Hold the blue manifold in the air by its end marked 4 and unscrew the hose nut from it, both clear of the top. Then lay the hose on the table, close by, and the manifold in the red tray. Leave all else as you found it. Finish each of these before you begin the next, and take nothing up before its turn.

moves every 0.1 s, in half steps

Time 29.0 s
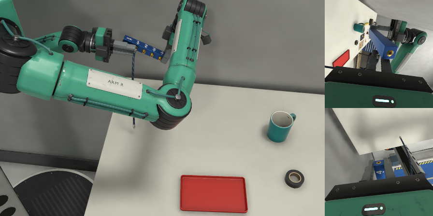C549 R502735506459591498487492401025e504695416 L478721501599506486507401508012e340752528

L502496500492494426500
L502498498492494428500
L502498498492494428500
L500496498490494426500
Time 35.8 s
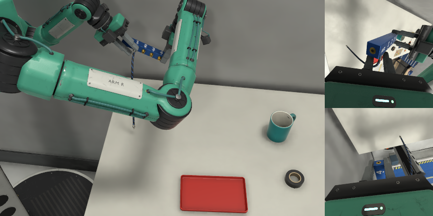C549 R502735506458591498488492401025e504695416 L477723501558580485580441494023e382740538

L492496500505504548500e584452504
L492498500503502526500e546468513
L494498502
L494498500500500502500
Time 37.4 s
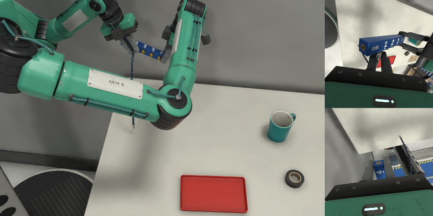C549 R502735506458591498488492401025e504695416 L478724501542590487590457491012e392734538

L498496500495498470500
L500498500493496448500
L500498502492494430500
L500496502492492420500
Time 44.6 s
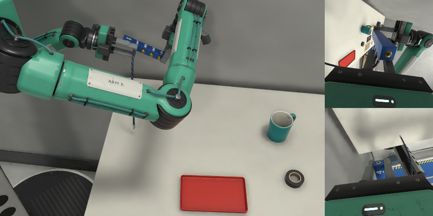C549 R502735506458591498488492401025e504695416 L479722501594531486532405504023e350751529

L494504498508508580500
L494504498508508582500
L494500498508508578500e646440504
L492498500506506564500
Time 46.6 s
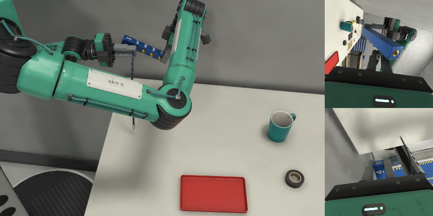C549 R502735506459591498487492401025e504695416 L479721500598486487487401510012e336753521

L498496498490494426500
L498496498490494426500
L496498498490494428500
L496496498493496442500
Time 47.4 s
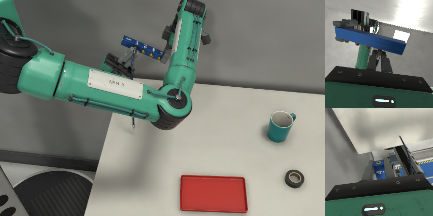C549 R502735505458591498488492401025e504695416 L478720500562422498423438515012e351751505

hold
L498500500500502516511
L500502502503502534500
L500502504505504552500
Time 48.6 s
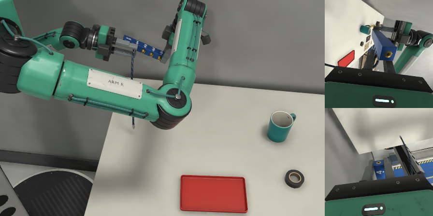C549 R502735506458591498488492401025e504695416 L479722501594530486531405504023e350751531

L494502498510508578500
L494502498508508580500
L492502498508508580500
L492498498506506566500
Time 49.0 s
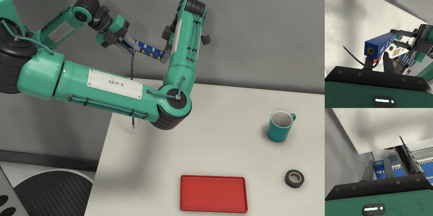C549 R502735506458591498488492401025e504695416 L478723500561578486578438494023e380742533

L492496500503504546477e582452510
L492498500503502526500e545468521
L494498502
hold
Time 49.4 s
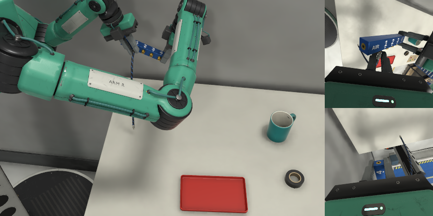C549 R502735506458591498488492401025e504695416 L478723500542590487590457491012e391735535

L498498500500500498500
L500498500498500486500
L500500500495498470500
L500500502493496448500
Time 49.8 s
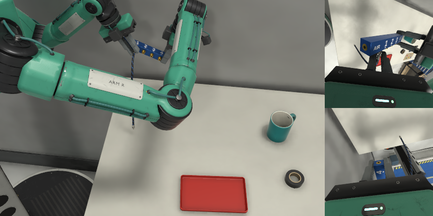C549 R502735505459591498487492401025e504695416 L478723500552584486585447493012e386738535

L500498502492494430500
L500496502492492422500
L500496502490492420500
L502496500490494420500e365530477
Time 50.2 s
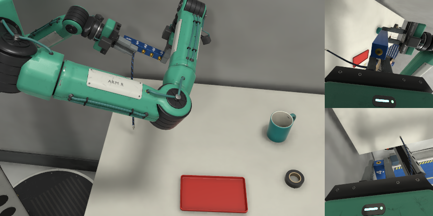C549 R502735506459591498487492401025e504695416 L479722500589543484544410502012e357749534

L502496500492494422500
L500496502492494424500
L500498500492494426500
L498498498492494426500
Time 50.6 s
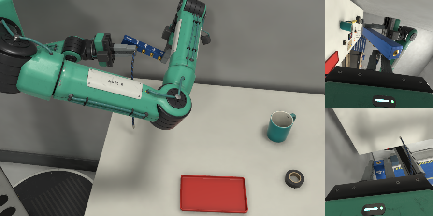C549 R502735506459591498487492401025e504695416 L479721500598486487488401510012e336753522

L498498498490494426500
L498496498490494426500
L498496498490494430500
L498496498493496442500
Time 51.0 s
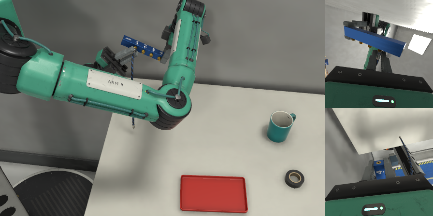C549 R502735505459591498488492401025e504695416 L478721500576436495437424515012e343752505

L496496498495498458500
L496496498497500478500
hold
hold
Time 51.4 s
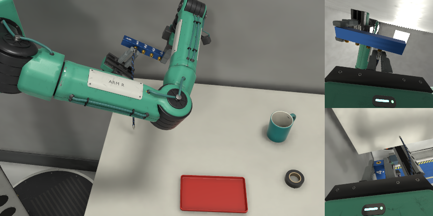C549 R502735505458591497488492401025e504695416 L478720500562422498423438515012e351751504

L496498498500500500500
hold
L498500500500500502511
L500500502500502516500
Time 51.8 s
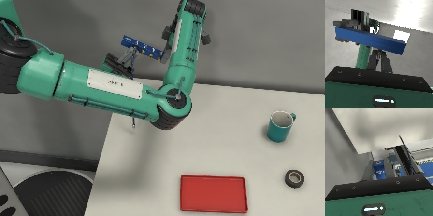C549 R502735505458591497488492401025e504695416 L478721500563422498423438515013e351751504

L500500504503502532500
L500500504505502552500
L500502502506504568500
L498502500508504574500
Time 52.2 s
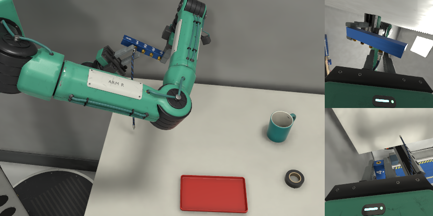C549 R502735506458591498488492401025e504695416 L479721500587450494451414514023e339753508

L498502502508504574500
L500504502508504574500
L500506502508504572500e544496587
L498506500508504572500
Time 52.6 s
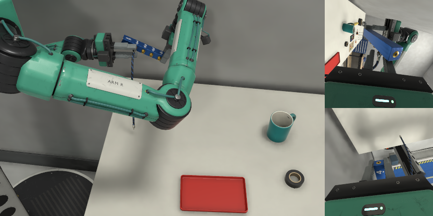C549 R502735506458591498488492401025e504695416 L480722501599503489504400508023e340753523

L496506500508506574500
L494504498510508576500e625476549
L494504498508508578500
L494504498508508580500
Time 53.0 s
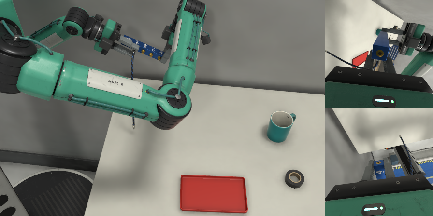C549 R502735506458591498488492401025e504695416 L479723501582556486557418500023e364748533

L492504500508510580500e648442506
L492500500506508566500e618444501
L492496500503504548477e582452508
L492498500501502526500e546470513
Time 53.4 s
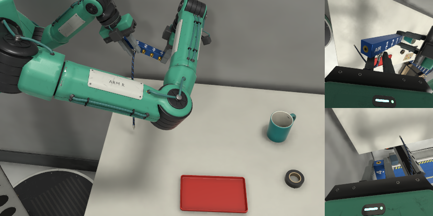C549 R502735506458591498488492401025e504695416 L478724500546588487588453492013e389737533

L494498500
hold
hold
L498498500498500486500
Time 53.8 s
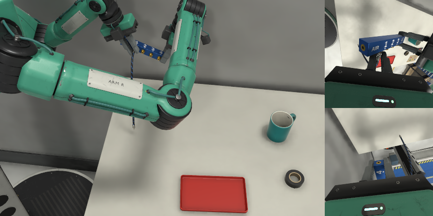C549 R502734506458591498488492401025e504695416 L478724501542590487590457491012e391736534

L500498500497498468500
L500498502495496448500
L500496502490494430500
L500496502490494422500e358550499
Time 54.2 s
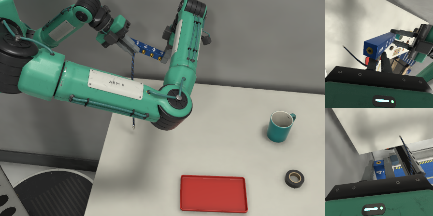C549 R502735506459591498487492401025e504695416 L479724500572568484568427497012e373745535

L502494502490492420500
L504494502490492420500
L502496500492494422500
L500496500492494424500
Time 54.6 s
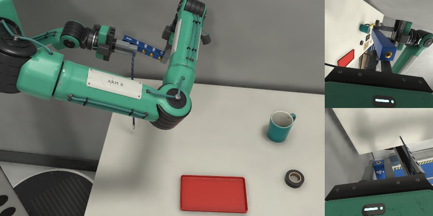C549 R502735506459591498487492401025e504695416 L479722500598515485516402506012e344752530

L500496500492494424500
L498496500492494426500
L498496498490494426500
L498496498490494424500
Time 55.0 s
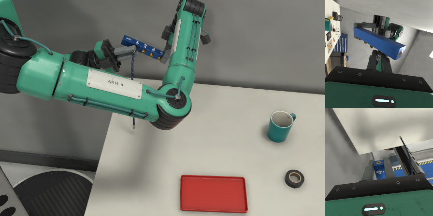C549 R502735506460591498488492401025e504695416 L479721500591459491460409513012e337753512

L496496498490494426500e573494444
L496496498493496442500
L496496498495498460500
L496496500498498480500
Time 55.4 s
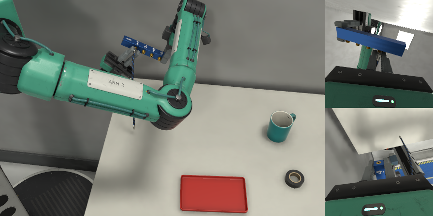C549 R502735505459591497488492401025e504695416 L479720500564423498425436515012e351751504

hold
hold
L496498498
hold
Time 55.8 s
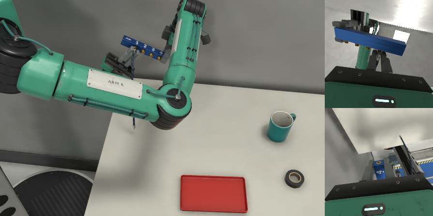C549 R502735505458591498488492401025e504695416 L478720500562422498423438515012e352751504

hold
L496498496
hold
hold
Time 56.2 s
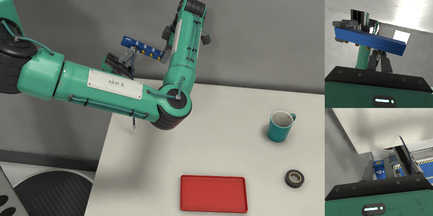C549 R502735505458591497489492401025e504695416 L478720500563422498423438515012e352751503

hold
L498500502500502514511
L500502504503504534500
L500502504505504554500
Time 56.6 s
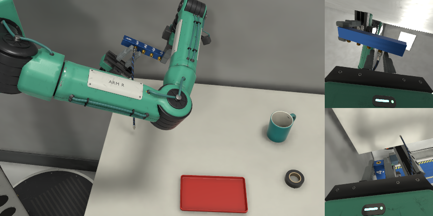C549 R502735506458591498488492401025e504695416 L479720500572430497431429515023e347752505

L500502502506504568500
L498504500506504572500
L498504502508502574500
L500504502510504574500
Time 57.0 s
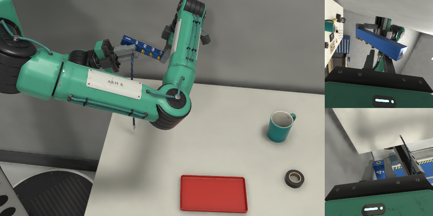C549 R501734506458591498488492401025e504695416 L479721501597476491477403511023e336753514

L498506500508504572500
L496508502508504572500e570490576
L496506500508506574500
L494504500508508576500
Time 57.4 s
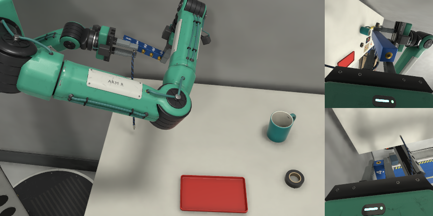C549 R502735506458591498488492401025e504695416 L480722501595530488531405504023e350751529

L492504498508510578500
L492504498508510580500
L492502498508508580500e650442506
L492498498506506566500
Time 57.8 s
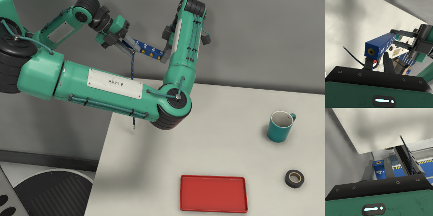C549 R502735506458591498488492401025e504695416 L479724500561578486578438494023e380742532

L492496500503506548477e584454508
L492498500501504526500e544470513
Le518488508
L496500500500500502500
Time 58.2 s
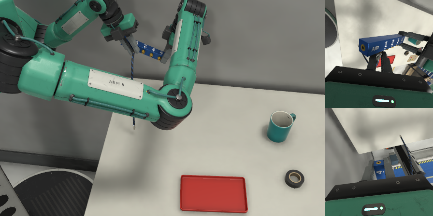C549 R502735506458591498488492401025e504695416 L478724501542590486590457491012e391736533

L498498500500500498500
R498496500500500502500 L500498500498498486500
L500500500497496468500
L500500502495494446500
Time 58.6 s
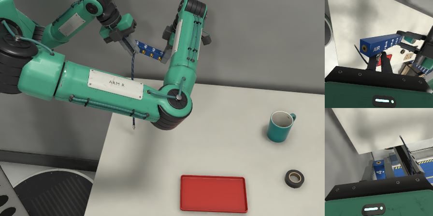C549 R502735505458591498488492401025e504695416 L479724500552584486584447493012e386739534

L500496502492494428500
L500494500490494422500
L500494498490494426500
L500496498495496444500e402520488
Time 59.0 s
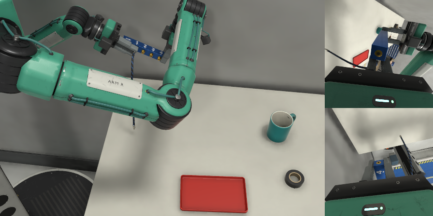C549 R502735506458591498488492401025e504695416 L479723500588544484545411502012e357750533

L500498498497498462500
L500498498498498480500
hold
L498498500
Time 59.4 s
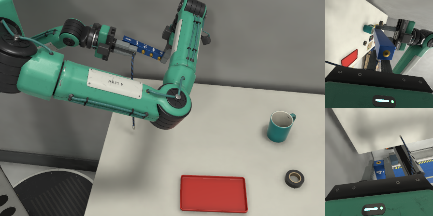C549 R502735506458591498488492401025e504695417 L479722500595528485529404504012e349751531

hold
hold
Le509496526
L498498500e513490548
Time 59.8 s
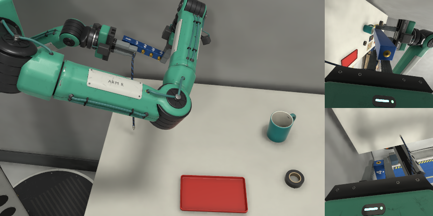C549 R502735506458591498488492401025e504695417 L479722500595528485529404504012e349751533

L498498500e513488552
R506496508 L496496484e513494522
R518498516 L495496462500500502500
R544498503 L513494446502502514500
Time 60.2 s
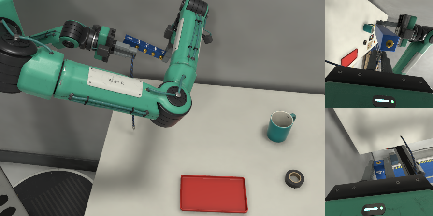C549 R504735507458591497488492401025e504694418 L479722496595529485530405504012e352750536

R570496480 L536496437505502526500
R585496466 L558498437507502534500e623476459
R591496464 L569500440509502538500e633462461
R589496466 L555524469509502538500e603462473
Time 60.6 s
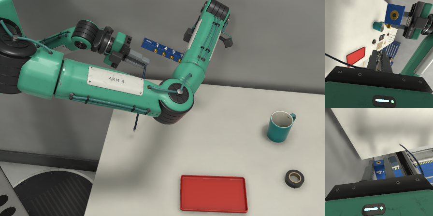C549 R522735501457590498488492401025e506690418 L491722483585551486551414498012e375745526

R585496466 L532554499507502536500e566468508
R575494470 L511576528505502532500e537476547
R567494474 L501586544505500530500e519484548
R554494481 L499590548505500528500e509490530
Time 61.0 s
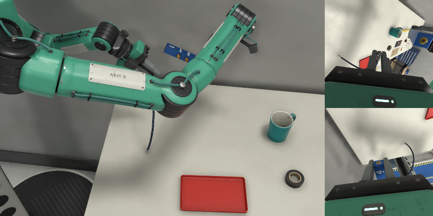C549 R540735494457590498488492401025e507686420 L496738486569571488571430493012e384740532

R540496483 L499592544505500528500e506492518
R522496487 L499592542507500528500e508492514
L499590542507500528500e514490512
R496496500 L499590542505500526500e516488510
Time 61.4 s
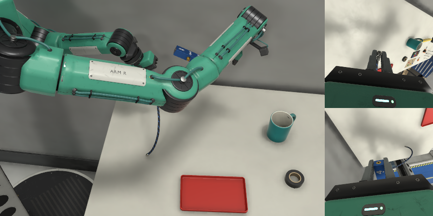C549 R546735492458591498488492401025e508684422 L497759496553585492584447490012e386739535

L499590544505500526500
L499588544505500526500
R496496500 L499586540503500526500
L499578534502500518500
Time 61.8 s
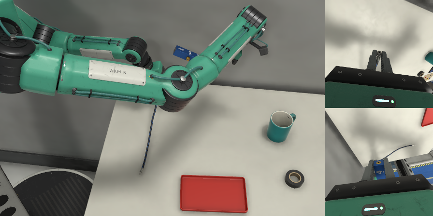C549 R546735492458591498488492401025e508684422 L498780505535594495593465489012e390736535

L499570528502500508500
L498558520e508496502
L496544514500500500500
L496524508
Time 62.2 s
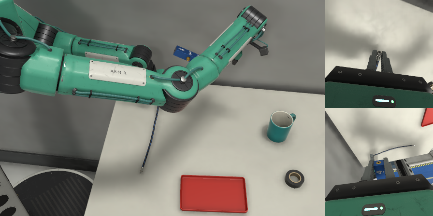C549 R546735492458591498488492401025e508684422 L498793510531595496594469488012e391735535

hold
L498498500
hold
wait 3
R494496500
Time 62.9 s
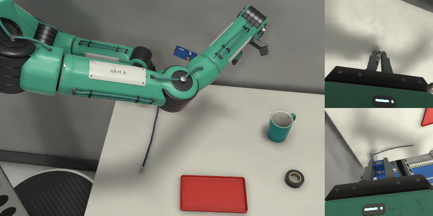C549 R546735492458591498488492401025e508684422 L498795510531595496594469488012e391735535

hold
hold
hold
L498500500
L498504500
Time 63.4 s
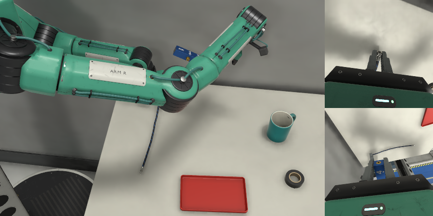C549 R546735492458591498488492401025e508684422 L498795510531595496594469488012e391735535

L496508500
L496508500
L496508500
L498508498
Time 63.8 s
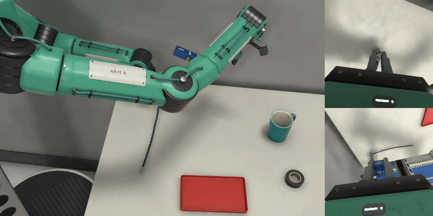C549 R546735492458591498488492401025e508684422 L498797510531595496594469488012e391736534

L498508498
L496506500
L496508502
L496508502
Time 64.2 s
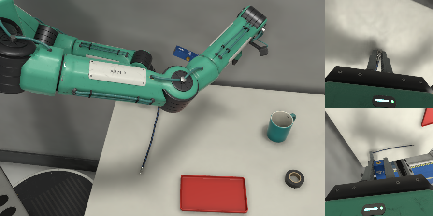C549 R546735492458591498488492401025e508684422 L498799510531595496594469488012e391736534

L496498500
hold
hold
hold
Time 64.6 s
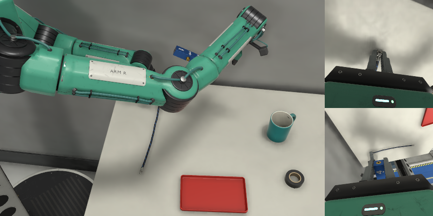C549 R546735492458591498488492401025e508684422 L498799510531595496594469488012e391736534

hold
hold
L498496502500500500518
L496490502
L488470500500500498500
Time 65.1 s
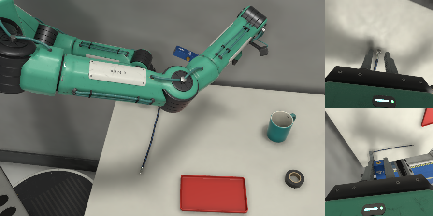C549 R546735492458591498488492401025e508684422 L498797510531595496594469488030e391736534

R496498496 L480448498500500494500
R499512470500500496500 L472434485500500492500
R507528440502498492500 L461434471500500492500
R510540416502498490500 L457438455500500492500e468516503
